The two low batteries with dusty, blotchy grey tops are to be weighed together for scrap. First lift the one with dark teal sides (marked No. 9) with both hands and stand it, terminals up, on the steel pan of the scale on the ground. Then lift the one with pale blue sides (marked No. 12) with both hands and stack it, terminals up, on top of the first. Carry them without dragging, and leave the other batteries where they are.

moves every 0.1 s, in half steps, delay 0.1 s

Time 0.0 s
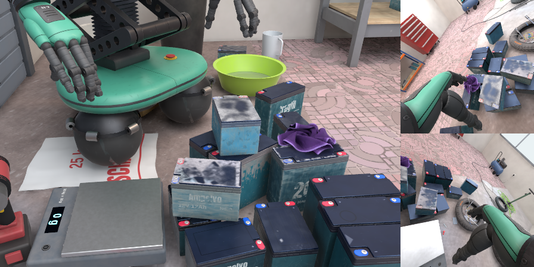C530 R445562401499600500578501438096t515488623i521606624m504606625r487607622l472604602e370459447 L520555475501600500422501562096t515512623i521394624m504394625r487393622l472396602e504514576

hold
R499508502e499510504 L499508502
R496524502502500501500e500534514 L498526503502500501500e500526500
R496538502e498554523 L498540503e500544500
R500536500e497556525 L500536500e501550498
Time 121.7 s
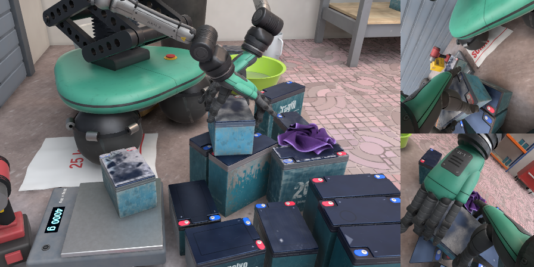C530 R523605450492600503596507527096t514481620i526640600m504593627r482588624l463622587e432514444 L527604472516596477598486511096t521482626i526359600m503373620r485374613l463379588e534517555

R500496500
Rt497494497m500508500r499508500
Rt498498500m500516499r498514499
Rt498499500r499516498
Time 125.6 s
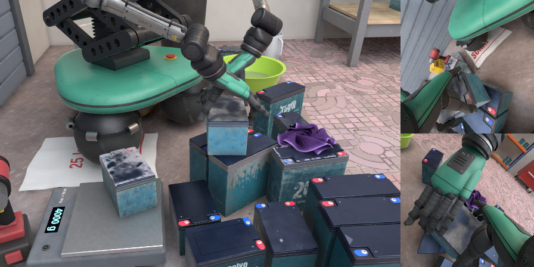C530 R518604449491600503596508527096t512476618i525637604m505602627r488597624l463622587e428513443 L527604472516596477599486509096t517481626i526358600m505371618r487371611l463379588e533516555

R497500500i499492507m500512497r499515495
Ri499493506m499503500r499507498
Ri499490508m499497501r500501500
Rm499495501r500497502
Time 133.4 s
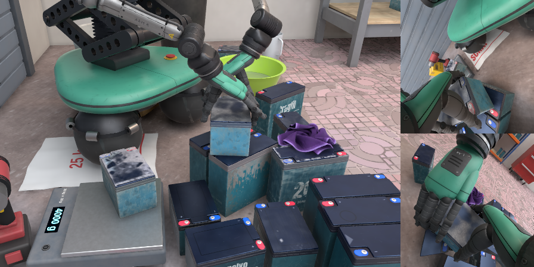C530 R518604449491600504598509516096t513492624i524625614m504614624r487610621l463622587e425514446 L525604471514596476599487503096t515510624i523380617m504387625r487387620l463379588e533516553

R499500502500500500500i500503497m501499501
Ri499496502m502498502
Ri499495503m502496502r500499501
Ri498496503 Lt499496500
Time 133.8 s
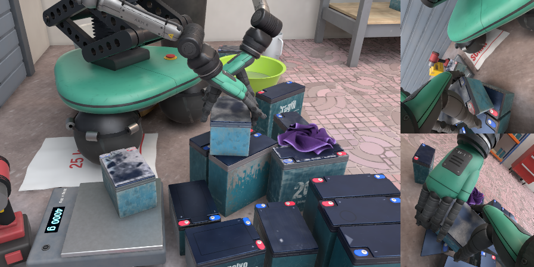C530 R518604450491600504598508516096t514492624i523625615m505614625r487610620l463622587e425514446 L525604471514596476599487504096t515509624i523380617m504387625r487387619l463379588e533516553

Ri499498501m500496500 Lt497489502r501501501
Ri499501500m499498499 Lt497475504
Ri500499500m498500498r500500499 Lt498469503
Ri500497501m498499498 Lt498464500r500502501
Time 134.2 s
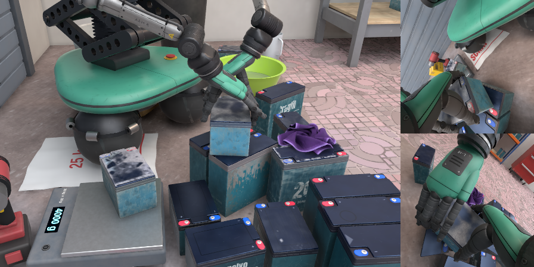C530 R518604450491600504598508516096t513492624i522624615m504613624r487609621l463622587e425514446 L526604471514596476599487504096t513500626i523380617m504386624r487386620l463379588e533516553

Ri501499501m499500499 L496500499t497461497i500502501m499503500r500505502
Ri502503498m500501500r500501500 Lt495463497i499506504m499506501r500509503
Ri503506496m501501501 Lt493466496i500506504m500510502r501511504
Ri503506496 Lt492466496i501506504m500514503r501513504
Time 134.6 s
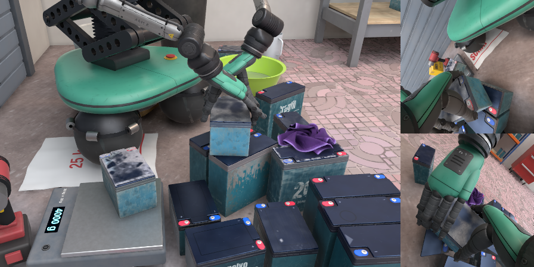C530 R518604450491600504598508516096t513492624i523624615m503613623r487610620l463622587e425514446 L526604471514596476599486504096t512493626i522376615m503383623r486383618l463379588e534516553

Li502508505m501516503r502515505
Ri499500500m501499501 Li502510506m502516503r503515505
Ri498495503m502498502r500499500
Ri498494504m502496503r500498501
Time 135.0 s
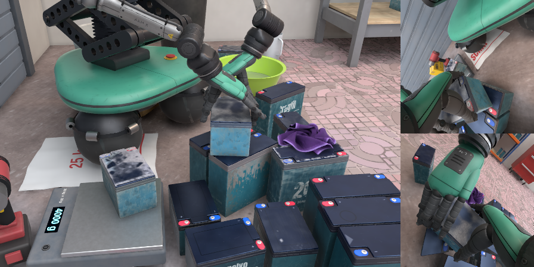C530 R517604449491600504598508516096t514492624i525627613m504615624r487611620l463622587e425514446 L526604471513596477599487505096t511496625i522377616m503385624r486385619l463379588e534516553

Rt501503500i499495503m501499501r500499500
Rt502510502i500501500r500501500
Rt503523504m500500499
Rt503530503
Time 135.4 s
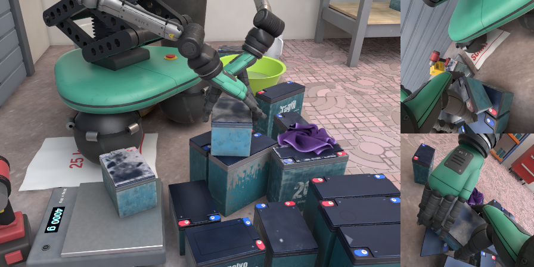C530 R518604449491600504598508516096t515498625i524625615m504616625r487612620l463622587e425514446 L526604471513596477599488505096t510497625i523378616m504386624r487386619l463379588e534516553

Rt504535500m500501500r500501500
Rt505538496i499492505m500494501r501494502
Rt503538495i498489507m500489503r501489503
Rt502538494m500486504r501487504
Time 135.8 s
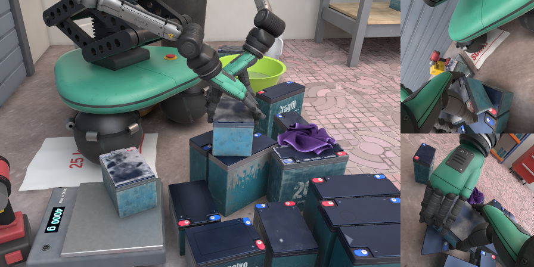C530 R517604449490599504598509516096t516512627i524628612m504620623r487616618l463622587e425514446 L527604471513596477599488505096t511498625i523379617m504387624r487387620l463379588e534516553

Rt500538493i499489507m500486504
Rt500539493r502489504
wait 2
L494500498500502497500
L498500499
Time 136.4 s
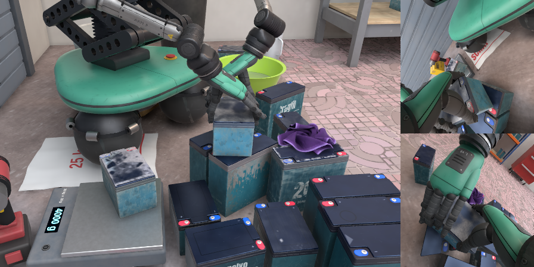C530 R517604449491600504598508516096t515511626i523628612m503619623r486615619l463622587e425514445 L527604471513596477599488505096t511498625i522379617m504387624r487387620l463379588e534516553

R497500500499500502500 L503500500499500494500
R493500503 L506500499499500494500
R490502503499498504500 L507500500500498497500
R488502504 L508500499
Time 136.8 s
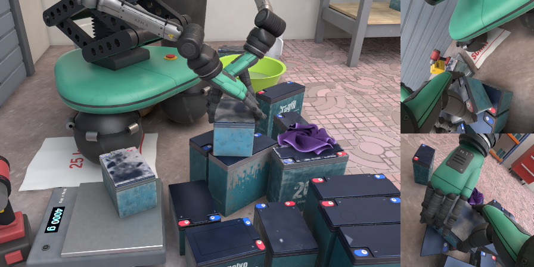C530 R518604449491600504598508516096t515512627i522628612m503620623r486616619l463622587e425514446 L528604471513596477599488507096t509497625i523378617m504386624r487385619l463379588e534516553

R488502504 L510500500499498494500
R487504505 L513498499499498494500
hold
hold
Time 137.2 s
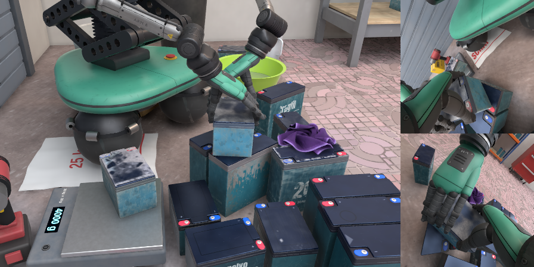C530 R517604449491599504598509516096t516513627i521630611m502621622r485617618l463622587e425514445 L528604471513596477599488508096t506495625i524378616m505385623r488383618l463379588e534516553

Lt506466498m498504502r498508503
Lt507466499m497507503r496511504
Lt507466499m496510504r495513505
R489500505 L507496497498496496500t507468499i499510506m496513504r495516506
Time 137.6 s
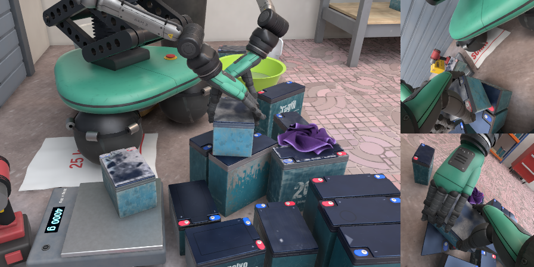C530 R517604449490599504598509515096t517514627i521630611m502621622r485617618l463622587e425514446 L529604471513596477599488507096t507494625i524376615m505383623r488382617l463379588e534516553

R490498503499496502500 L507494497i500511506m496515504
R490494503 L508492496497494498500m497516504
R492492504498498499500 L506490495496494499500
R495490504500498497500 L507488493
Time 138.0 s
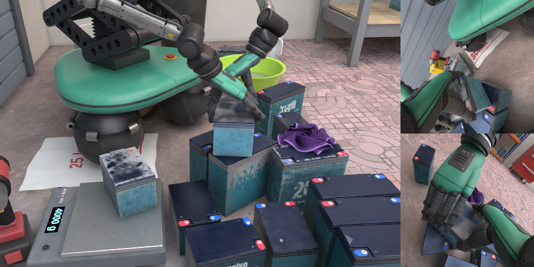C530 R517604449490599504598509516096t516514627i521630611m502621622r485617618l463622587e425514445 L529604471513596477599488506096t509494625i523377616m503383624r486382618l463379588e535516553

R495488504 L507486493
R496486502 L507484493
R498484503498498496500 L507482493494492501500
R498482503 L509480494
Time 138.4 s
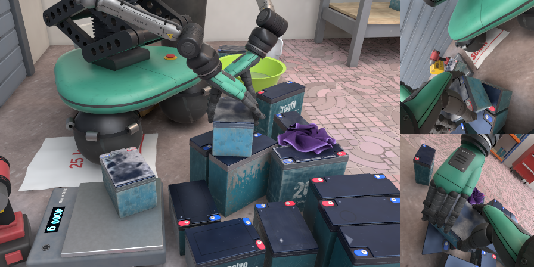C530 R517604449490599505598509516096t516514627i521630611m502621622r485617618l463622587e424514445 L529604471513596477599487505096t510493626i524377616m503383624r486382618l463379588e535516553

R498480503 L509478494
R499480502
hold
hold
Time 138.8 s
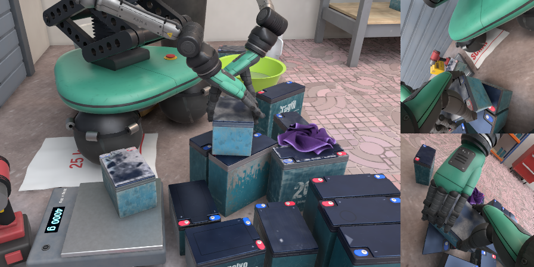C530 R517603449490599505598509516096t516514627i521629611m502621622r485617618l463622587e424514445 L528603471513596476599488505096t511493626i524377616m504382624r486382618l463379588e535516554

R499480502 L509478491
R499474502 L510474492
R499470502 L510468492
R499468502 L510466492
R499468502 L509466491
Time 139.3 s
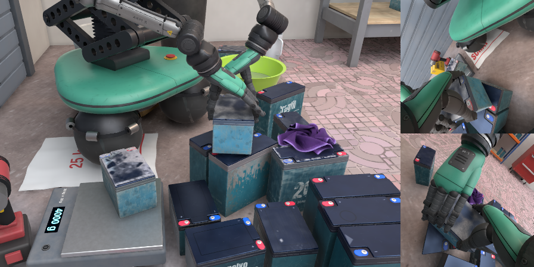C530 R517602449490599505598509516096t516514627i521629611m502621622r485617618l463622587e423514445 L529602471513596476599487505096t511493626i524377616m504382624r486382618l463379588e535516555

R499468502 L509468491
L510472492
R499478502
hold
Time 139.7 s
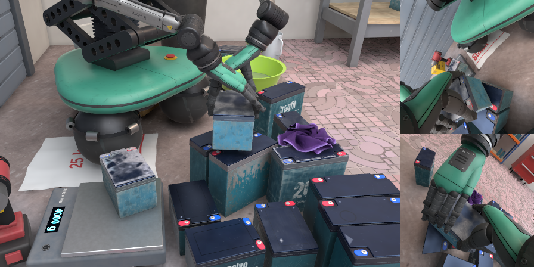C530 R517599449490599504598509516096t516514627i521629611m502621622r485617618l463622587e422513444 L529599471513596476599488505096t511493626i524377616m504382624r486382618l463379588e536515556

hold
R491482499498496496500 L501480491496490502500
R483480496 L492480487496488502500
R474480492498494496500 L482478485494486501500
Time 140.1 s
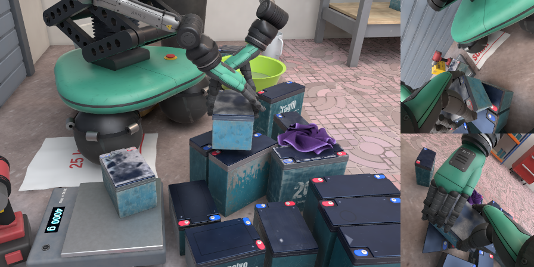C530 R516599449490599504598509517096t516514627i521629611m502621622r485617618l463622587e422513444 L528599471513596477599488506096t511493626i524377616m504382624r486382618l463379588e536516556

R471480489498492496500 L475478483494486501500
R465480487498490496500 L468476480494484501500
R459480486498490496500 L462478481494482501500
R455480483498490496500 L456478479494482501500
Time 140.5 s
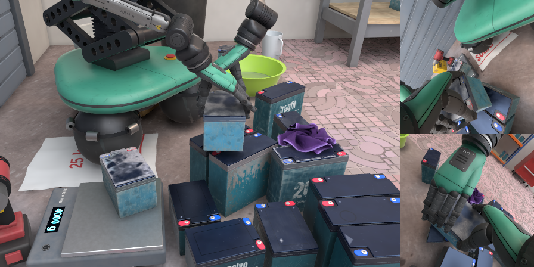C530 R510599447490599504597509522096t516514627i521629611m502621622r485617618l463622587e418510441 L520599469514596477599488511096t511493626i524377616m504382624r486382618l463379588e534517556

R454482482498488496500 L454478478494482501500
R452482481498488496500 L454480478496482502500
R451484483500488497500 L454480478496482502500
R454484482500490497500 L456480479494482501500
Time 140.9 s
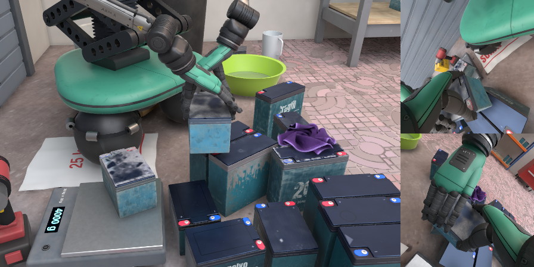C530 R500599443490599503595509528096t517514627i521629611m502621622r485617618l463622587e412505437 L509598466516596479598488517096t511493626i524377616m504382624r486382618l463379588e529519556

R457482485498490496500 L459480478494482501500
R460482484498490496500 L463480479494484501500
R466482486498492496500 L469480481494486501500
R471484489498492496500 L477480484494486501500
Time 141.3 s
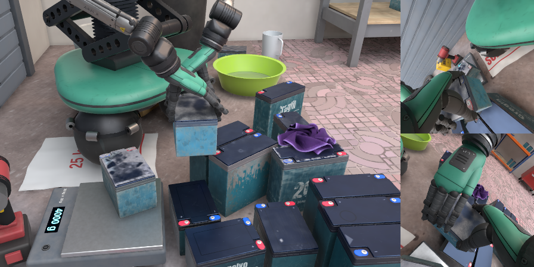C530 R492598440490599503594509534096t517514627i521629611m502621622r485617618l463622587e408501435 L500598464518596480596487523096t511493626i524377616m504382624r486382618l463379588e524520554

R479484492 L485480487
R487482494 L495480489
hold
hold
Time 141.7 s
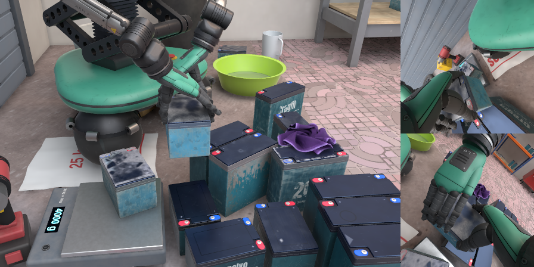C530 R489599439490599502593509536096t517514627i521629611m502621622r485617618l463622587e406499433 L496598463518596481596487525096t511493626i524377616m504382624r486382618l463379588e521520553

hold
R491482496500496497500 L500480490494490501500
R483482493 L489480488494488501500
R474484489497494498500 L479480485494486501500
R468484487498492496500 L472482485494486501500e492502501
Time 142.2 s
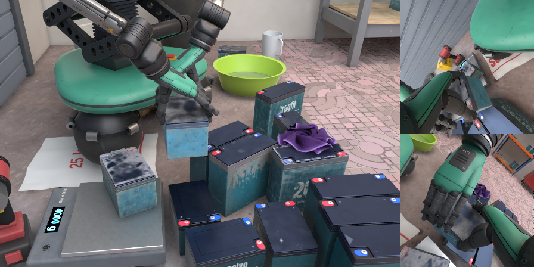C530 R487598438489599503592509538096t516514627i521629611m502621622r485617618l463622587e405498433 L494598462518596481595487527096t511493626i524377616m504382624r486382618l463379588e520521553

R463484484498490496500 L464482482494484501500e495500497
R458486480497490498500 L459482478494484501500e489500495
R453486479497490498500 L454482478493482503500e484500491
R449486479500488497500 L449484479493482503500e484498489
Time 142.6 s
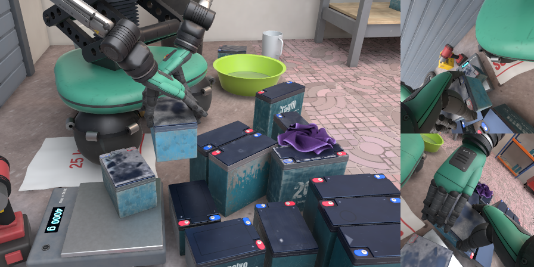C530 R480599435489599502590509543096t517514627i521629611m502621622r485617618l463622587e402495432 L485599459520596482594487533096t511493626i524377616m504382624r486382618l463379588e518521550

R447488478498488496500 L446484476494482501500e483498486
R447488478497488498500 L446484476494482501500e487498481
R447490478497488498500 L446486476494482501500e488496479
R450488477497488498500 L447486478493482503500e485494480
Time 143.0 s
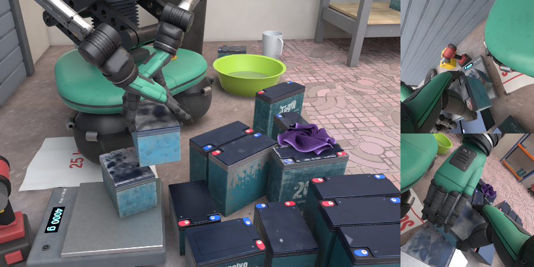C530 R469600432489599501586509550096t517514627i521629611m502621622r485617618l463622587e398491431 L473599456521596484591487540096t511493626i524377616m504382624r486382618l463379588e513520545

R452490478498488499500 L449488479493482503500m501506500e482494480
R453490479498488499500 L453488479494484501500t502469498e482494480
R458490480498490496500 L458488480494484501500t501469498m501507501e485492480
R464488482498492496500 L464486482494486501500t499469498m499512503e487492481
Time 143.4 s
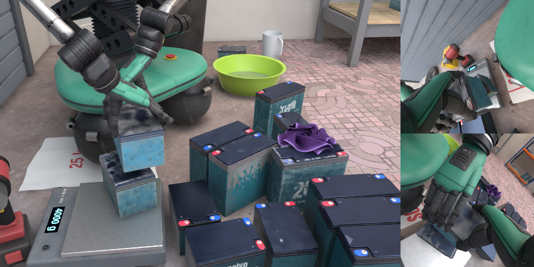C530 R460601429489599500582509556096t517514627i521629611m502621622r485617618l463622587e396489431 L462601453522596485588487546096t511492626i524376615m505381622r486381617l463379588e509518538

R472486485497492498500 L472486485496488502500t498469497m498516504e486494488
R478486487 L478486489495490504500t498469497m497516504e487498498
R487486491
R493484493 L497482493
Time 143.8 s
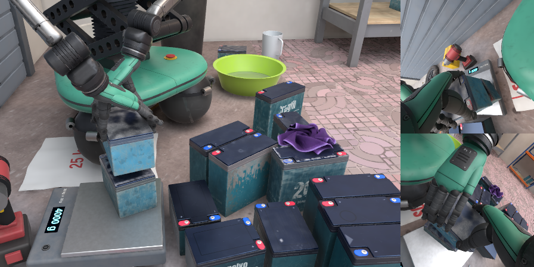C530 R455602427489599500580509559096t517514627i521629611m502621622r485617618l463622587e395488432 L456602451522596486586488550096t510492626i524376615m505382623r486381617l463379588e505516534

hold
hold
R497486493 L502486497
R497490493 L502492497
R498494496 L502494497
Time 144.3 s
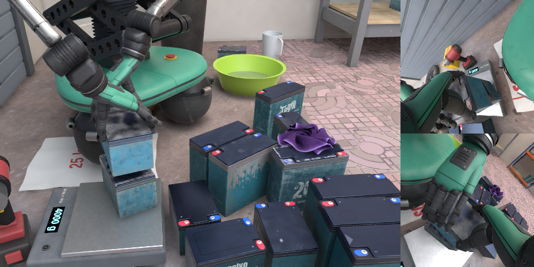C530 R455602427489599500581509559096t518514627i521629611m502621622r485617618l463622587e395488432 L456602451522596485586488550096t509492626i524376615m504382623r486381617l463379588e505516534

R496494495 L501494496
R497494493 L501494496
R497492493 L502492494496494499500
R499492494 L503492495
